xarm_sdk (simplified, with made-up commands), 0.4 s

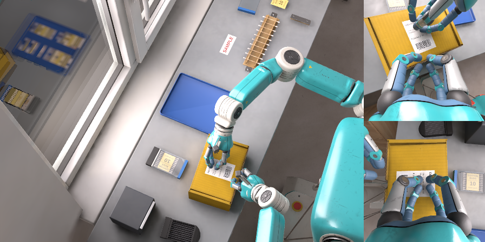R 523 94 107, -3 64 -76, 72 -52 -46, 14, tips 0 -14 123, 13 0 123, 0 14 123, -15 0 124. L 427 121 121, 56 -37 -74, 27 -76 59, 16, tips 0 15 123, 16 0 123, 0 -15 123, -14 0 123. Base. Camera 369 661 1808, 17 -36 -92, -93 -36 -3
right.set_servo_cartesian([522.8, 93.9, 107.2, -148.7, -26.7, 39.0])
right.set_gripper_position(96)
right.move_thumb(0.0, -13.6, 123.2)
right.move_index(13.4, 0.0, 122.8)
right.move_middle(0.0, 14.1, 123.3)
right.move_ring(-15.4, 0.0, 123.8)
left.set_servo_cartesian([426.6, 121.3, 121.5, 141.4, -18.8, 34.1])
left.set_gripper_position(110)
left.move_thumb(0.0, 15.0, 122.8)
left.move_index(15.5, 0.0, 122.8)
left.move_middle(0.0, -14.7, 123.2)
left.move_ring(-14.5, 0.0, 123.2)
base.move(0.0, 0.0, 0.0)

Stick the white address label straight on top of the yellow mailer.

right.set_servo_cartesian([524.3, 92.8, 99.8, -148.9, -26.1, 38.9])
right.set_gripper_position(192)
right.move_thumb(0.0, -13.7, 123.2)
right.move_index(13.7, 0.0, 123.0)
right.move_middle(0.0, 28.4, 127.6)
right.move_ring(-16.0, 0.0, 123.9)
left.set_servo_cartesian([442.7, 160.1, 125.9, 142.6, -27.0, 8.3])
left.set_gripper_position(0)
left.move_thumb(0.0, 6.0, 118.3)
left.move_index(2.1, 0.0, 115.8)
left.move_middle(0.0, -0.7, 115.7)
left.move_ring(-1.0, 0.0, 115.6)
